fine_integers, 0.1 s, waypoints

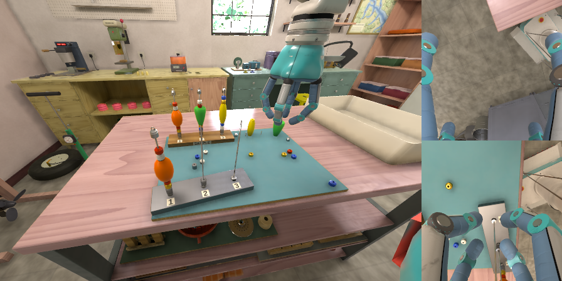R 308 -322 214, 0 0 -100, -34 94 0, 30, tips 0 -22 124, 21 0 123, 0 22 123, -22 0 123. L 476 258 404, 0 0 -100, 0 -100 0, 126, tips 0 73 123, 73 0 123, 0 -73 123, -73 0 123. Base. Head -32 34. Camera 151 -46 341, 70 -43 -57, -52 -85 0
30799,-32157,21405,5352,-30926,4,3044,0,-2209,12361,2141,0,12348,0,2175,12328,-2192,0,12322,47624,25798,40433,31410,37,-47,12610,0,7272,12312,7280,0,12308,0,-7278,12309,-7280,0,12308,0,0,0,-5506,6011

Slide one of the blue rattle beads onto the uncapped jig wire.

26091,-39827,16405,5344,-30868,51,3082,0,-2254,12328,2157,0,12347,0,2163,12332,-2196,0,12329,47555,25834,40333,31417,8,-18,12610,0,7273,12312,7280,0,12308,0,-7278,12309,-7280,0,12308,-78,3,-9,-5357,5995
